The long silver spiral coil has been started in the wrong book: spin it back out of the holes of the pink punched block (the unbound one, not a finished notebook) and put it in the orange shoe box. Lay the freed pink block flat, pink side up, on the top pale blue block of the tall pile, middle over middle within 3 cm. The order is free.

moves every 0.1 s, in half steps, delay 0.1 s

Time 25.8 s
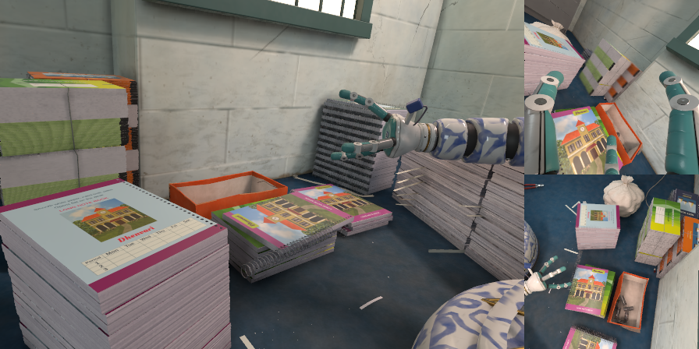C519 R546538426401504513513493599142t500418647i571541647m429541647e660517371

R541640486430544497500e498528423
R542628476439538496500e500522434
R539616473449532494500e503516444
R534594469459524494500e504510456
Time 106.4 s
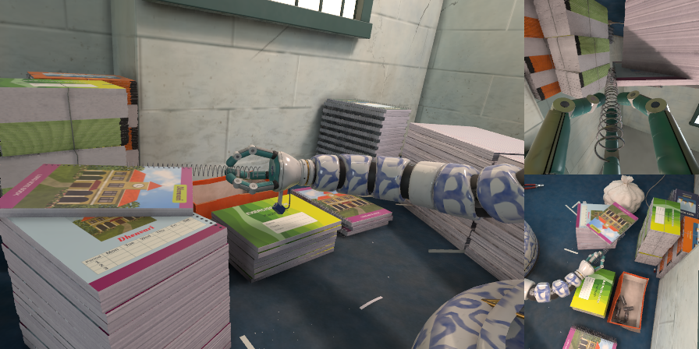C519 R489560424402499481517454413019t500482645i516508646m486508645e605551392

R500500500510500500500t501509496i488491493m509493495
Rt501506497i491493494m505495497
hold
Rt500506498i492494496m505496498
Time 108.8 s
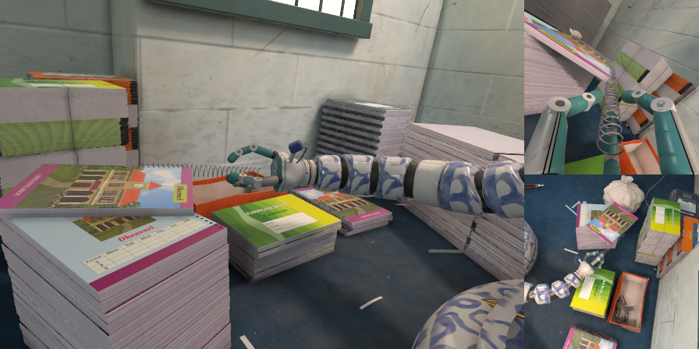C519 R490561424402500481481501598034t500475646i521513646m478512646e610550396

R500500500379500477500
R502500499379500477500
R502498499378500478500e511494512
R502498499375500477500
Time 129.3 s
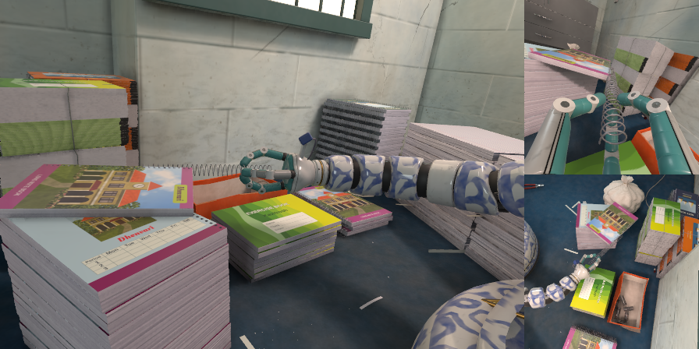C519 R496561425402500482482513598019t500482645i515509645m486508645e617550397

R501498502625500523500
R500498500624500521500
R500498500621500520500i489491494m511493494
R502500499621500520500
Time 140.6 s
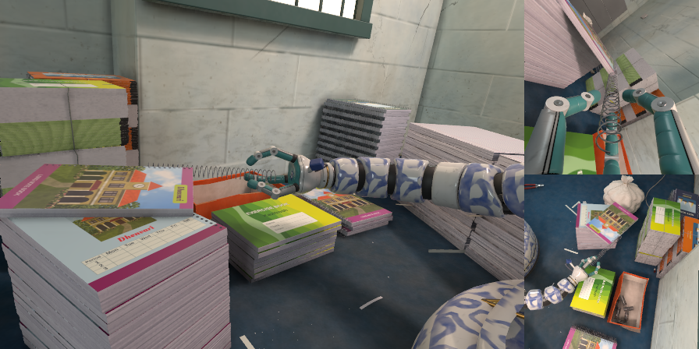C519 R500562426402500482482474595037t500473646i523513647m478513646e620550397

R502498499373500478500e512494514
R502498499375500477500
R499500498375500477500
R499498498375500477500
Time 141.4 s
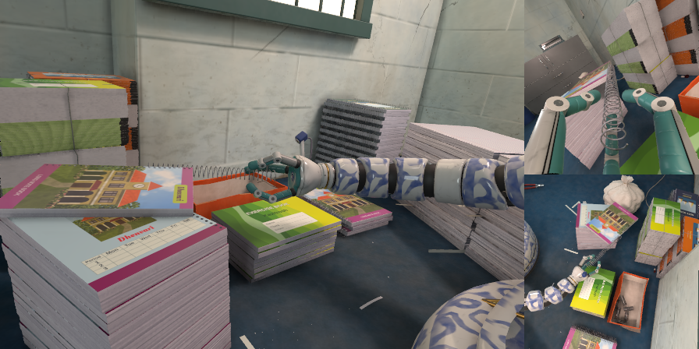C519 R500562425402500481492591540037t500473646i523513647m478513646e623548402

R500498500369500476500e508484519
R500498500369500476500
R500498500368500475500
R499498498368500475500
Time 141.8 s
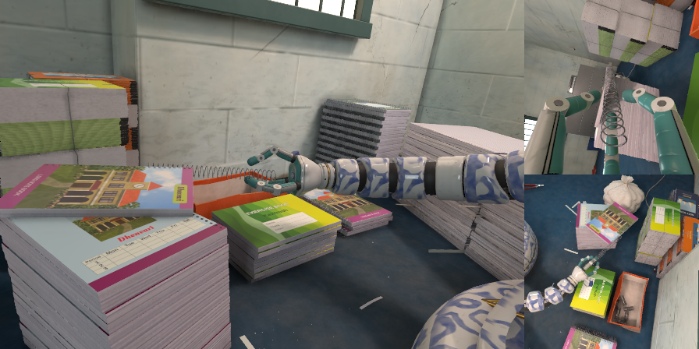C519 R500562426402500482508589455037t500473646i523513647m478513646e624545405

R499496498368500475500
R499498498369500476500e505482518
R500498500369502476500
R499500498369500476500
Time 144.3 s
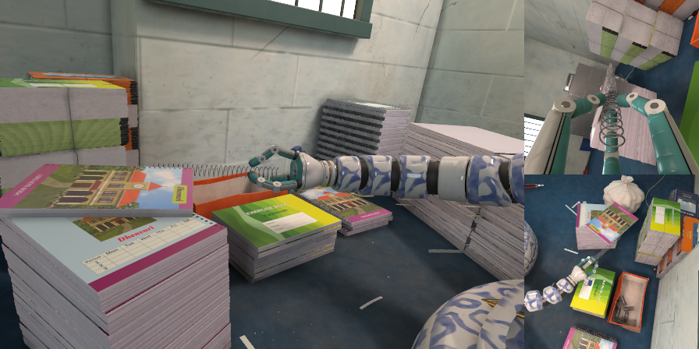C519 R501561426401500483502600491018t500482646i513509644m484509646e625546402

R502496499628498523500t500510495i491492495m512493493
R500496500629498525500t500510496m512493494
R500498500628498523500i491493496e489508488
R501498502628500523500m511493494
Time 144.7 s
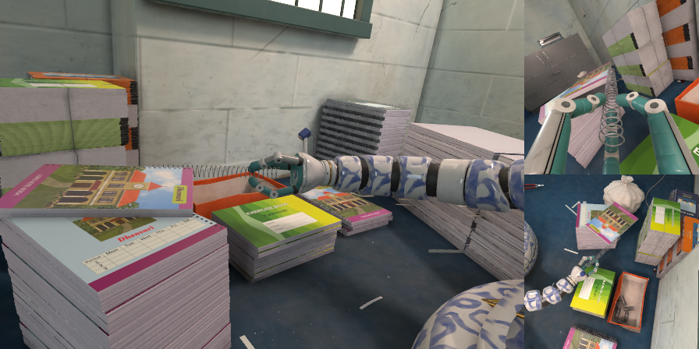C519 R501560426402500482489578561019t500482646i513508645m484509646e623548400

R502500499627500522500
R502500499624500521500t500508496i492494496m509494495
R502500499624500521500i493494496e493506490
R503500501624500521500t500507497i494495497m508495496
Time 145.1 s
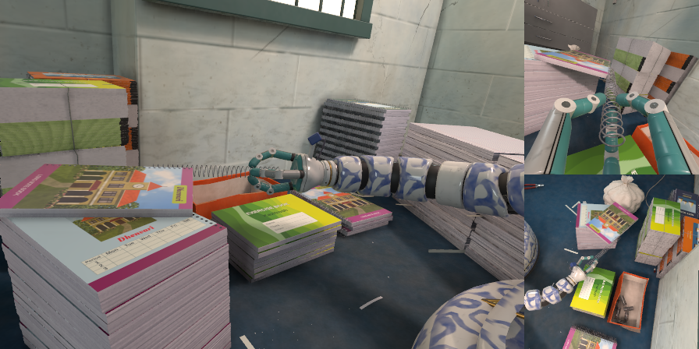C519 R501560426402500483483515597019t500482646i514508645m484509646e622550397

R502500499624500521500
R501500502623500519500t500508497i493494497
R501500502623500519500
R501500502621500520500e494502495
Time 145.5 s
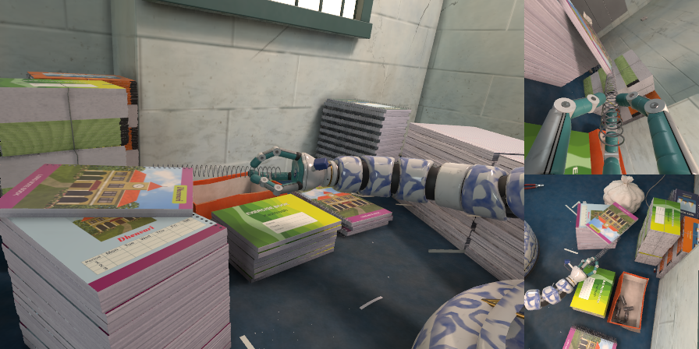C519 R502560426402500483486445582019t500482646i514508645m484509646e620551395

R502498499622500522500i494495497m508495496
R502500499624500521500
R502498499624500521500t500507497i495496498m506496497
R502500499624500521500
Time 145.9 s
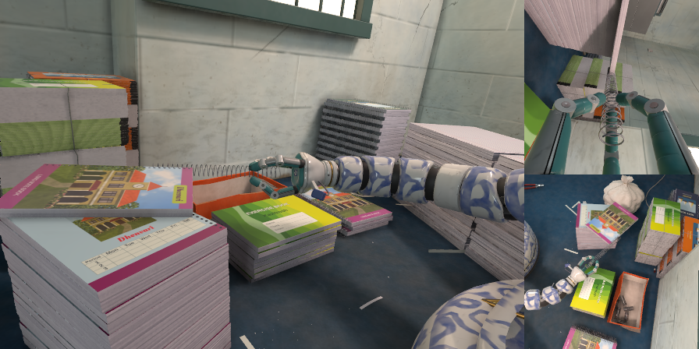C519 R502561426402500482496403525020t500482646i514508645m484509646e619552393

R502498499621500520500t500506497i496497498e500500500
R501498502619500520500m505496497
R500498500616500519500e505498504
R501498502614500521500i495496497m506496496
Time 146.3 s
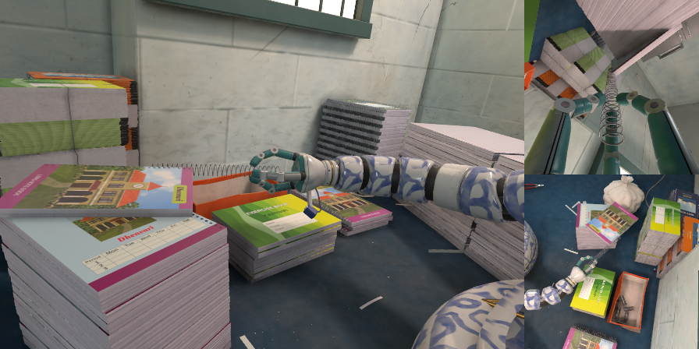C519 R502560426402500482508411456020t500482646i515508646m483509646e618552393

R502500499611500520500t500507497i493495497m508495496e502500499
R500500500589502516500t500508496i492494496m509494495
R500500500553502510500t500510496i490494495m511493495
R500498500522500504500m511493494
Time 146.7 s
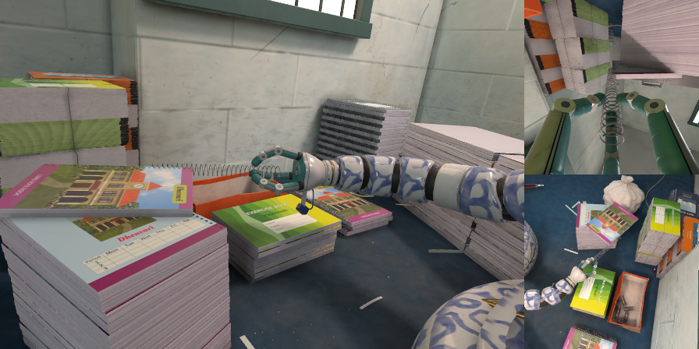C519 R502561426402500482516452414019t500482645i514508645m483509646e618552393

Rm512493494
hold
Rt500508496i491494495m511494494
R500500500t500505497i494496497m507496496
R500506500t500502499i498499499m502499499
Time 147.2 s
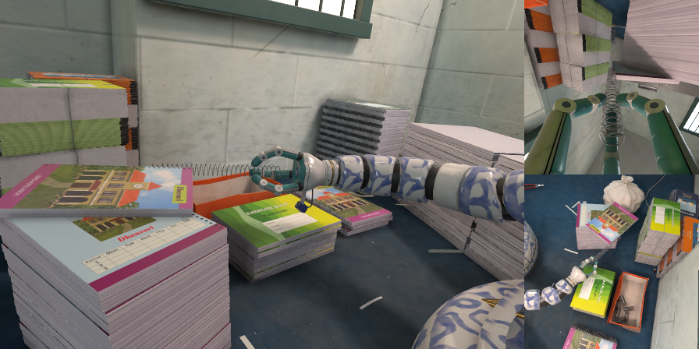C519 R502560426402500482517457411019t500483645i514508645m483509646e618552393

R500512500492502498500t500499500i501501500m499500500
R500512500458502492500t500497500i503502500m497501500
R501506497420502487500t500495500i506503500m495502500
R501500497393500482500t500493501i508504501m494503500e508500509
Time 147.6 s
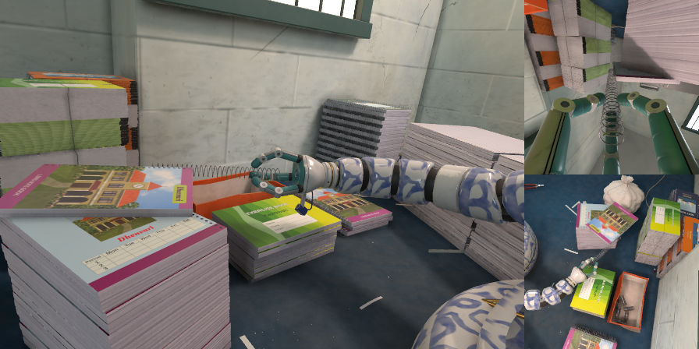C519 R502562426402500482515451414023t500481646i515509645m481510646e618552392

R501498497383500479500m497503500
R500498500380500478500
R500498500379500480500
R499498498376500479500e508496512
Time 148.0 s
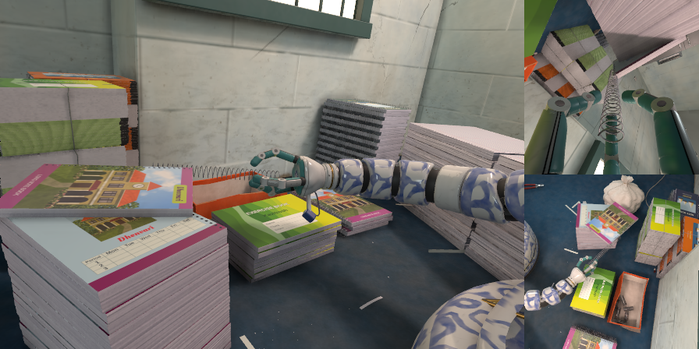C519 R502562426402500482507408462036t500474647i522513646m477513646e620552393

R499498498376500479500
R499498498375500477500
R499498498375500477500
R499498498375500477500e509494513
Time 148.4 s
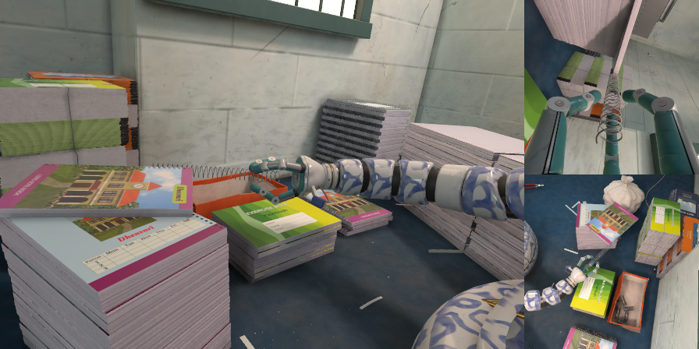C519 R502562426402500482494406533037t500474647i523513646m477513646e621551395

R500498500376500479500
R500498500376500479500
R500498500376500479500e510492515
R500498500375500477500
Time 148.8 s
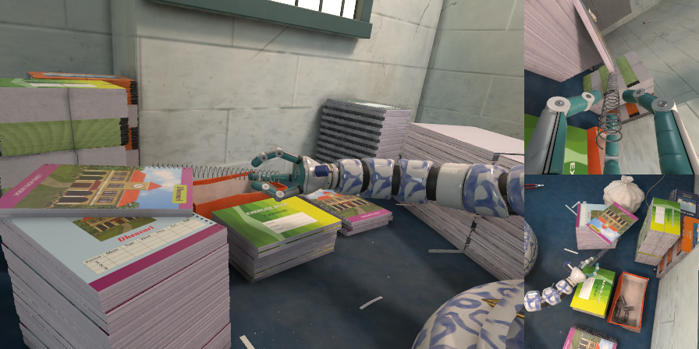C519 R502562426402500482484454587037t500474647i523513646m477513646e622550397

R501498497375500477500
R501498497375500477500
R501498497373500478500e511490516
R499498498372500477500
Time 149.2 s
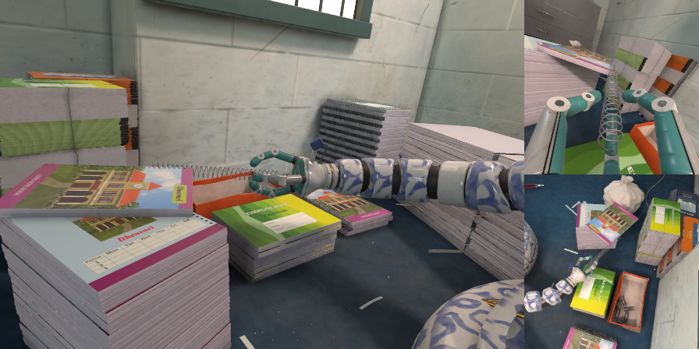C519 R502562426402500482483526595037t500474647i523513646m477513646e624549399

R497498499370500478500
R498498501369502476500
R500498500369502476500
R500500500369500476500e511484519
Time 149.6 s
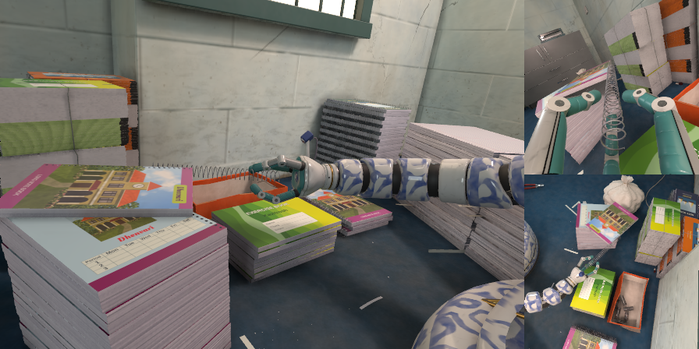C519 R502562426402500482490586550037t500474647i523513646m477513646e625547402

R500500500369500476500
R499500498369500476500
R502498499369500476500
R501498497369500476500
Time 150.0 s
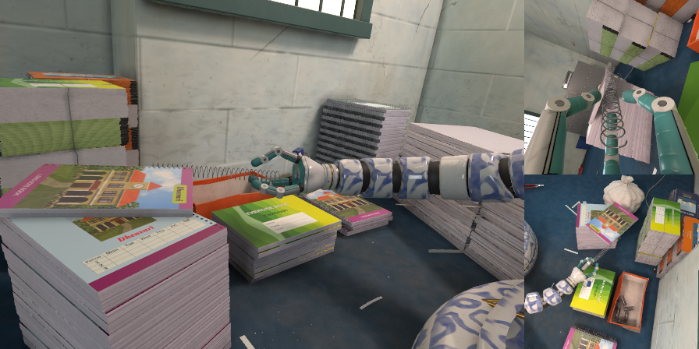C519 R502563426402500482504597476037t500474647i523513646m477513646e627545406

R502498499369500476500e506480520
R499498498368500477500
R499498498366500476500
R497498499369500476500
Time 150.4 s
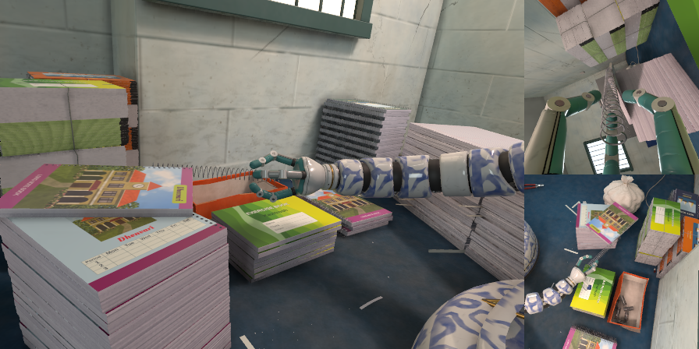C519 R503562426402500482515551415037t500474647i523513646m477514646e628542408

R498498501375500477500
R500498500400500482500
R500498500439500489500
hold
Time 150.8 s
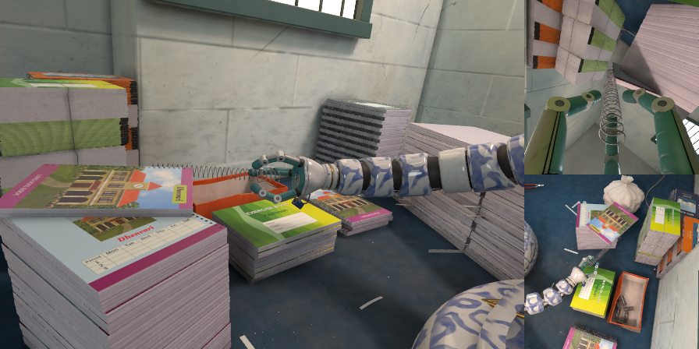C519 R502562426402500482518480404037t500474647i523513646m477514646e628539411

hold
hold
hold
Rt500505500i496498500m503498500
R500496500e501504494
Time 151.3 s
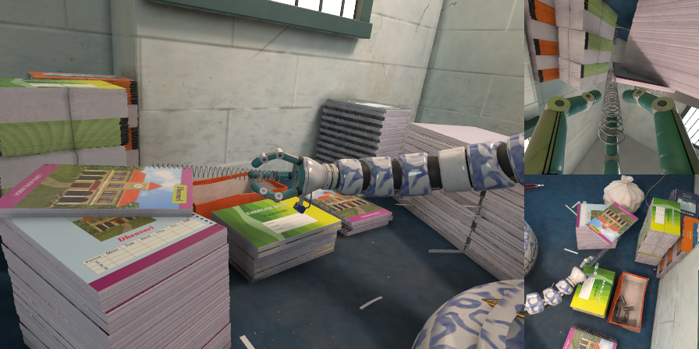C519 R502562426402500482517468407036t500474647i523513646m477513646e628539411

R502490499t500505500i496498500m503498500e503504493
R500486500507500500500t500504500i496498500m503498500e504504492
R500488500545500508500i497498500m503498500e503506491
R500492500589500516500i497498500m503498500e501512487
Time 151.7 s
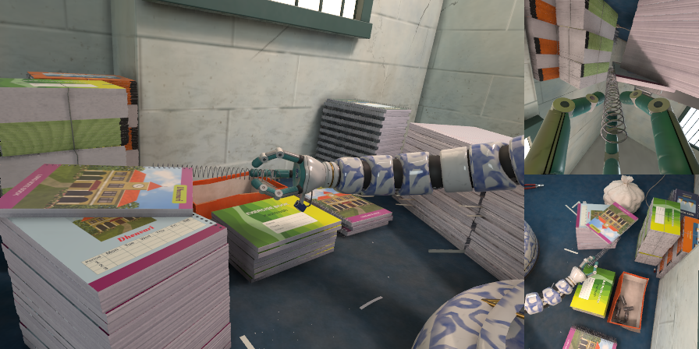C519 R502561426402500482517470406026t500480647i518511646m481511646e628540410

R502494499620500522500t500504498i496497498m504498498e499516484
R502496499631500524500t500509496i490494495m510494495
R502498499632500523500t500512495i487492493m512493494
R501500502634500524500m512493494
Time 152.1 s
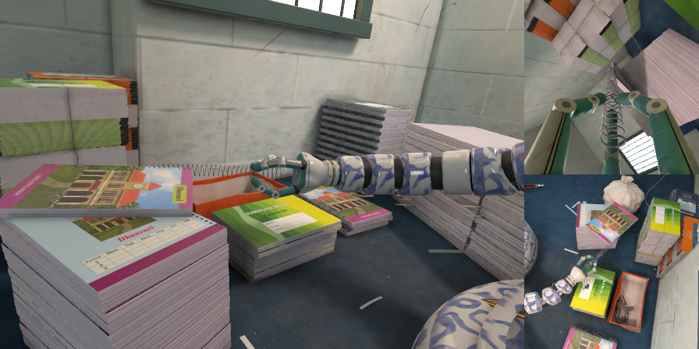C519 R503560426402500482516546412019t500483646i515509645m484509645e628543407

R503500501632500523500
R503500501632500523500t500509496i490493495m509495496e496516483
R503500501632500523500t500508496i491494496m508496496
R502500499634500524500t500507497i492495497m507497497
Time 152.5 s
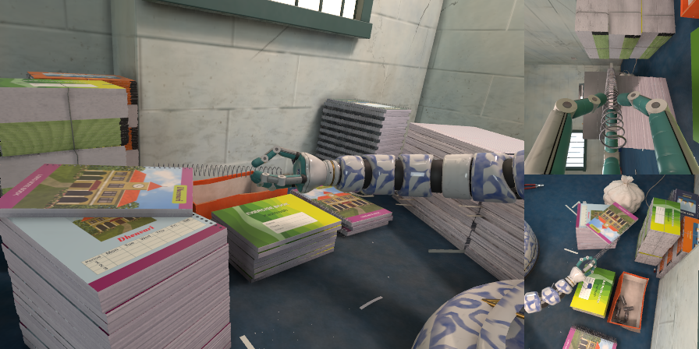C519 R503561426402501483507592461019t500483646i515509645m485509645e627545404

R502498499631498524500i493495497
R502496499629498525500t500506497m506497497e491510484
R503496501628498523500i494495497m505497498
R500498500628500523500t500505498
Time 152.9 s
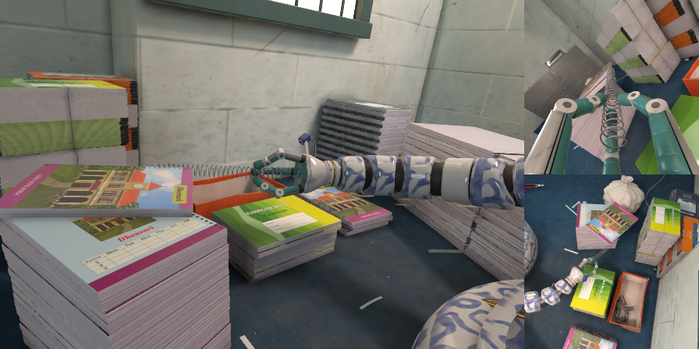C519 R503561426402500482494593536020t500483646i515510646m484509645e626548401

R501498502627500522500
R501498502625500523500
R503498501625498523500e493508490
R502498499627498522500i495496498
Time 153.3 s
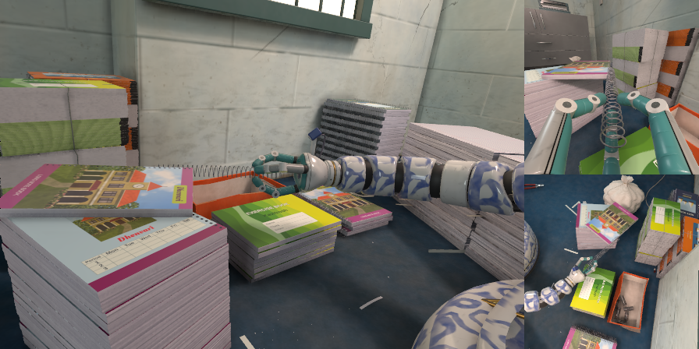C519 R503560426402500483484534593020t500483646i515509646m484509646e624550397

R502498499627500522500i495497498m505497498
R501500502627500522500
R501500502627500522500t500505498i495497498e492504488
R500500500625500523500
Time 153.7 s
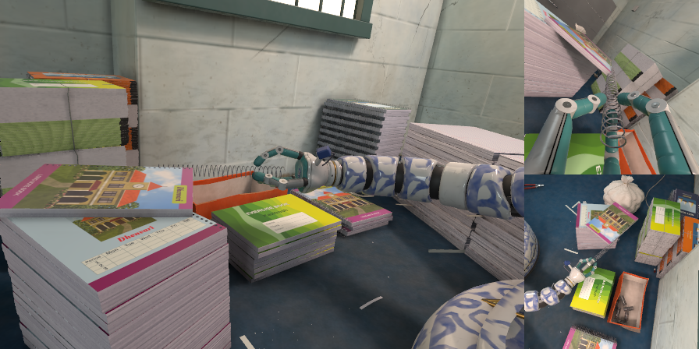C519 R504560426402500482483469594020t500483646i516509646m484509646e623551395

R502500499624500521500i496497498m504498498
R502500499621500520500
R502498499621500520500t500504498e495502493
R503500501621500520500
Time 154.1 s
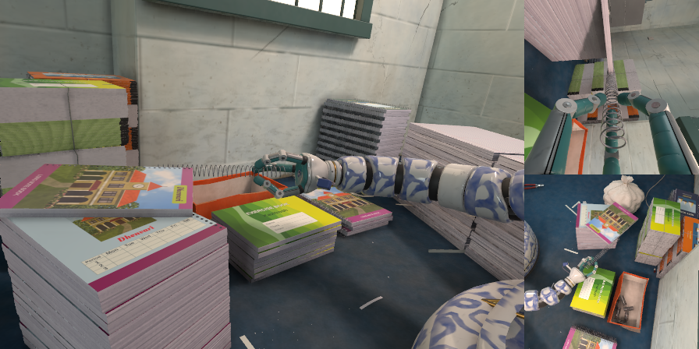C519 R504560426402500483491413549020t500483646i516510646m484509646e621551393

R502500499619500520500
R502500499616500519500t500505498i495496498m505497498
R502498499613500519500t500506497i494495497m506497497e500500500
R501498502610500518500t500507497i493495497m507496497
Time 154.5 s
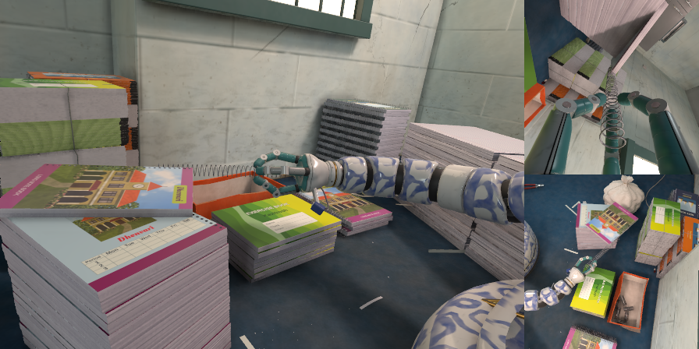C519 R504561426402500482503402483020t500483646i516509646m484509646e620552392

R501498502610500518500i493496497e507498507
R501498502611500520500
R502498499613500519500i492495496e504500502
R502498499592500517500
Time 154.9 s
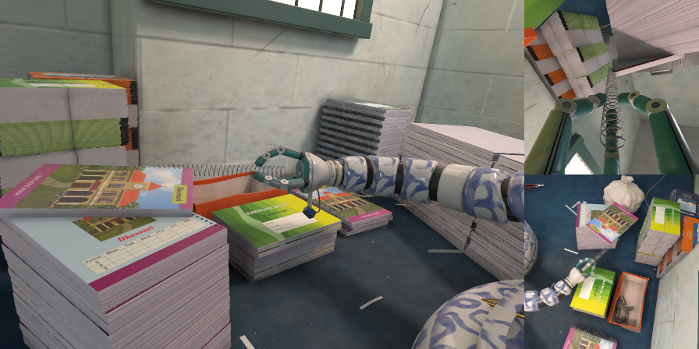C519 R504560426402500482514433427020t500483646i516510646m484509645e620552392

R502498499557500509500
hold
hold
hold
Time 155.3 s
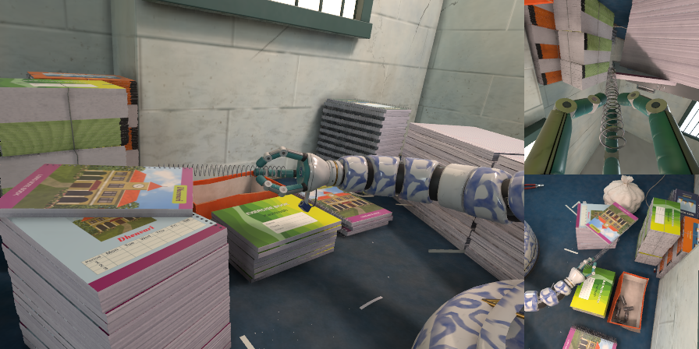C519 R505560426402500482517462409020t500483646i515509645m484509645e621552392

Ri493495497
R500500500t500505498i495497498m505497498
R499508498t500502499i498499499m502499499
R499514498494502499500t500499500i501500500m499501500
R500514500461502493500t500497500i503501500m497502500e504502502
R500508500422502486500t500495500i504502500m496502500e509500506
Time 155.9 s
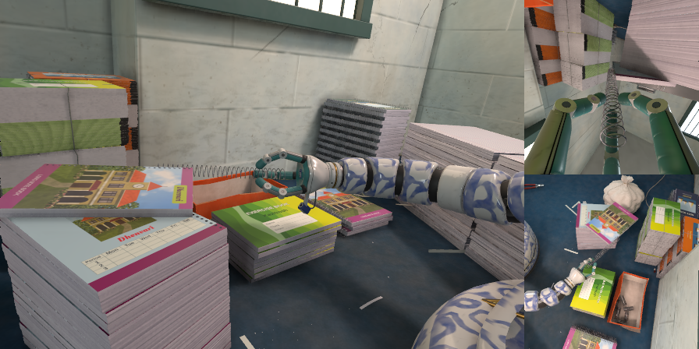C519 R504562426402500482516460410022t500482646i517510646m483510646e620552392

R500502500393500482500t500492500i506504500m494503500e510496510
R499498498381500480500i505503501m496502501
R501498497379500480500t500496500
R501500497380500478500
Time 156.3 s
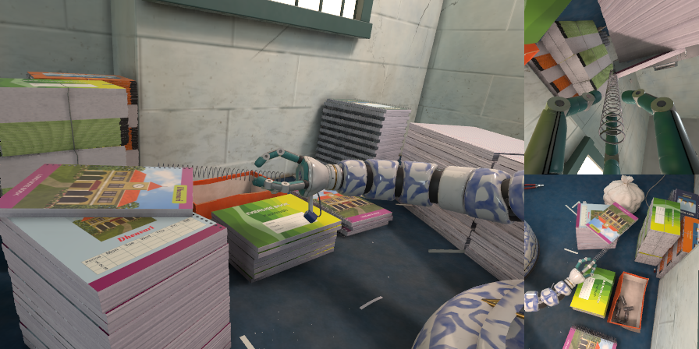C519 R504563426402500483509415449036t500474646i522513646m478513646e621552393

R502498499379500480500e511496512
R499498498377500481500
R499498498376500479500
R500498500373500478500e511492516
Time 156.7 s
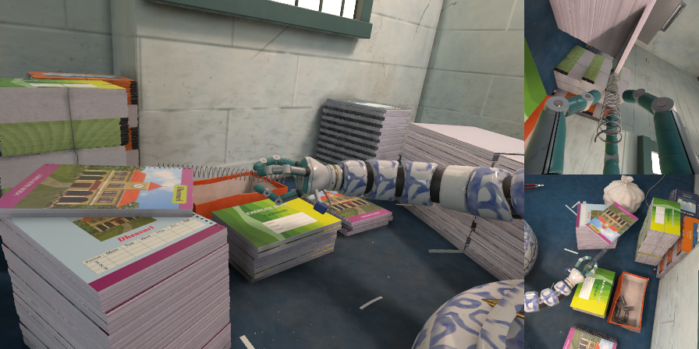C519 R505563426402500483497402518037t500473646i523514647m478513647e623551395

R500498500373500478500
R500498500373500478500
R500496500373500478500
R499496498373500478500e511490516
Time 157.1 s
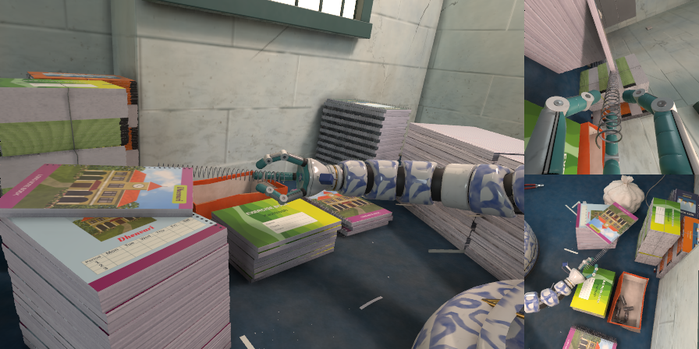C519 R505563426401500483486441579037t500473646i523514647m478513647e625550397

R501498497373500478500
R501498497373500478500
R499498498373500478500
R500498500373500478500e509488520
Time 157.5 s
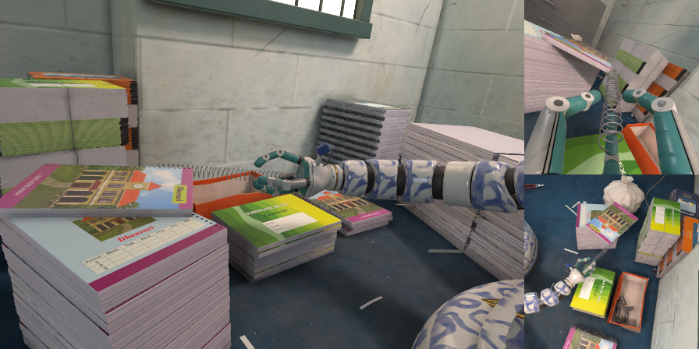C519 R505563426402500483483513598037t500473646i523514647m478513647e627549400

R500498500372500477500
R500500500369500476500
R500500500368500477500
R501500497368500477500
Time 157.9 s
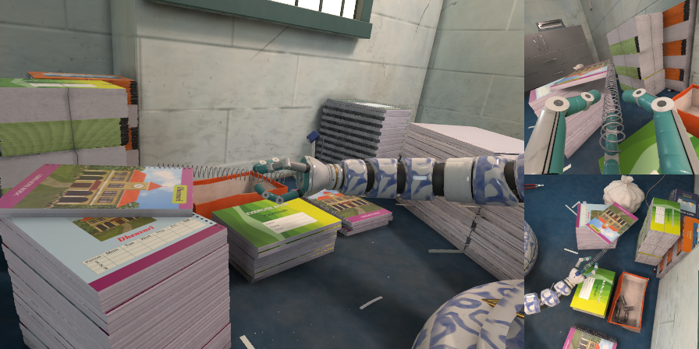C519 R505563426402500482489578561037t500473646i523514647m478513647e628546403

R501500497368500477500e508484519
R502500499366500476500
R502500499366500476500
R500498500368500477500
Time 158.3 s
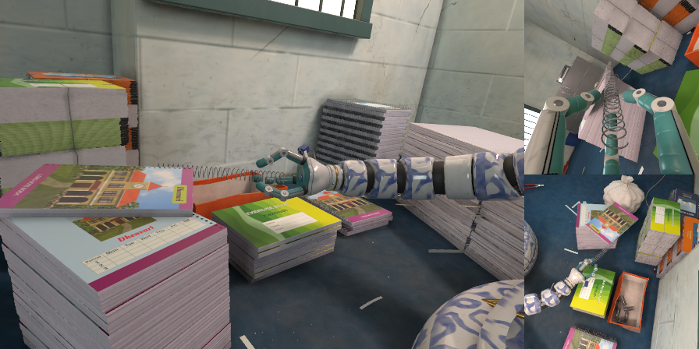C519 R505563426402500482502599488037t500473646i523514647m478513647e629544406

R499496498368500477500
R499496498369500476500e503478522
R499498498369500476500
R497498499375500477500
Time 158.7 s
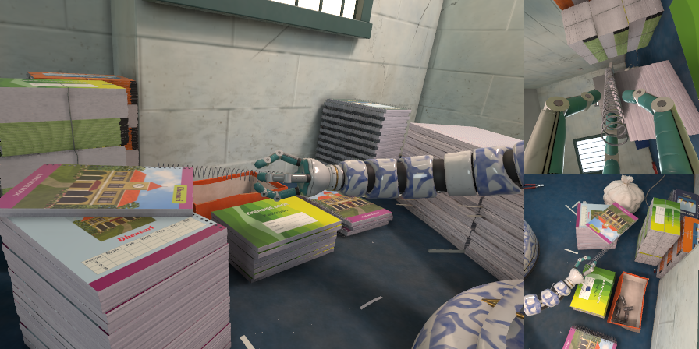C519 R505563426402500482514561422037t500473646i523514647m478513647e630541409

R500500500378500478500
R500500500379500480500
R502500499386500479500
R500500500419500485500
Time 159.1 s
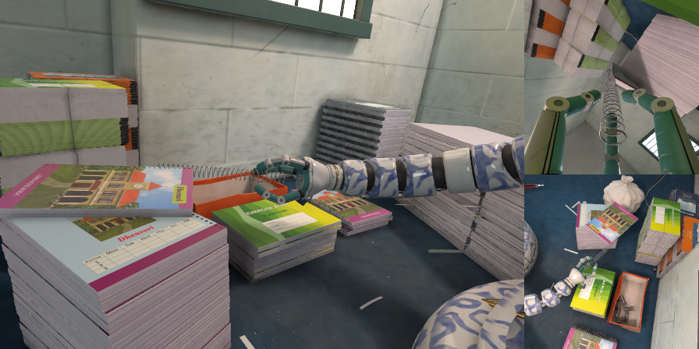C519 R505563426402500482518492402037t500473646i523514647m478513647e630539411

R502500499457500491500
hold
hold
R500498500500500500500
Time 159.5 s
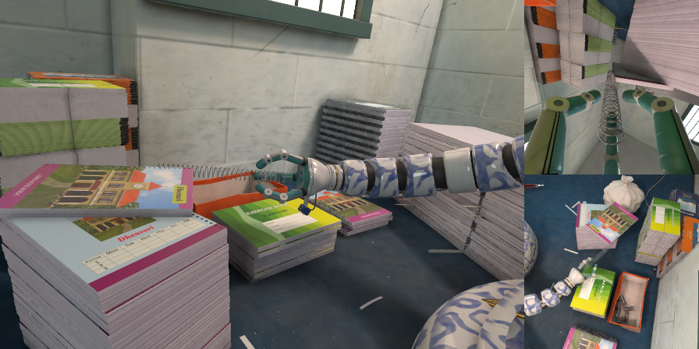C519 R505563426402500483516465408037t500473646i523514647m478513647e630539411

hold
Rt500504500i496497500m504498500
R500496500
R500492500t500504500i496497500m504498500e503504493
R500486500t500504500i496497500m504497500e503504493
R502484499525500505500t500504500m503498500
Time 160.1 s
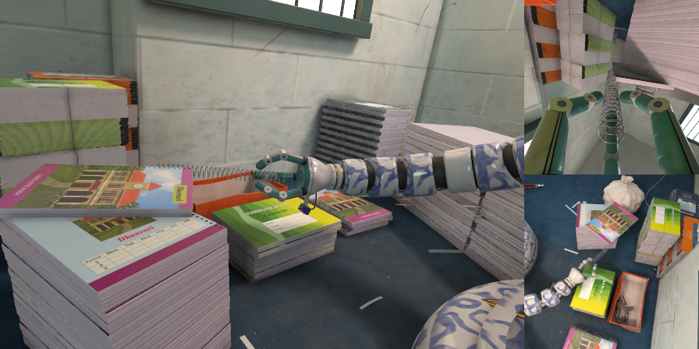C519 R505562426401500483516465408028t500478646i519511647m481511647e630539411

R501488497567500512500t500503499i495498498m504497498
R501492497606500519500t500506497i490494495m509495495
R500496500628500523500t500508496i488493493m511494494
R501498502634500524500t500510496i488492494m512493494
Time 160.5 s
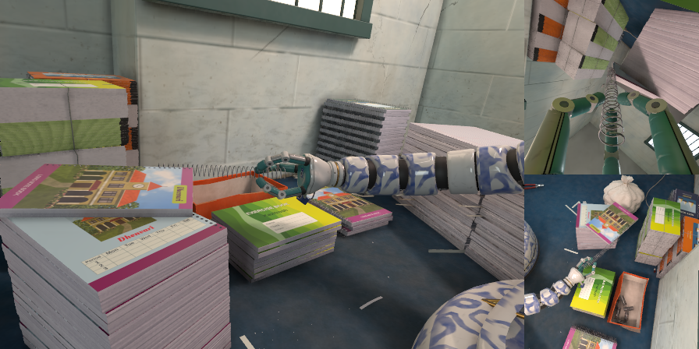C519 R505560426401500483517514402020t500481646i515509645m485508645e631542407

R501498502634500524500t500511495i487492493m513493493e494516485
R501498502632500523500i488492494m513493493
R503500501632500523500
R503500501632500523500i489492494
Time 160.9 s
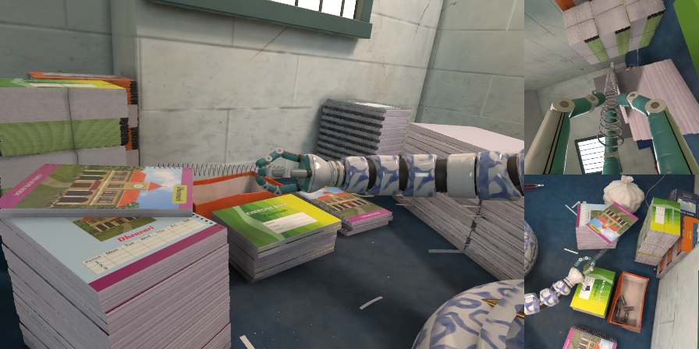C519 R505560426401500483510580442019t500481646i514508645m485508645e630544405

R503498501632500523500
R502498499631498524500
R502498499631498524500e491512484
R502498499628498523500
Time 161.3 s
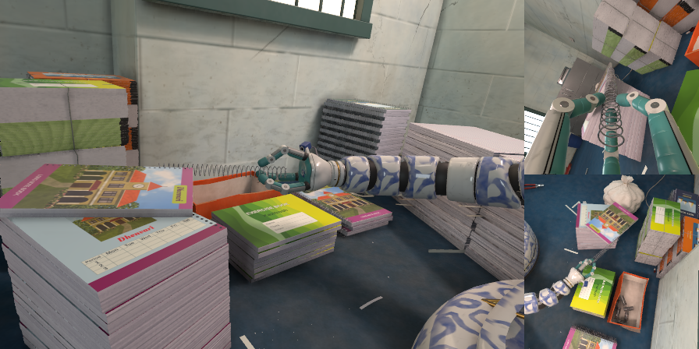C519 R506561426401500483499600505019t500481646i514508645m485508645e629547401

R500498500628500523500
R500498500627500522500
R501498502627500522500t500511495i490492495
R503498501627498522500e492508488
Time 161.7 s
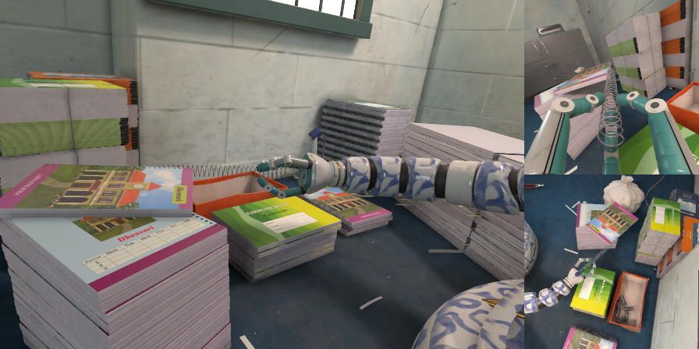C519 R506560426401500483488569572019t500481646i514508645m485508645e627549398

R503500501627498522500
R502500499627498522500
R500500500627500522500e492504488
R501498502627500522500
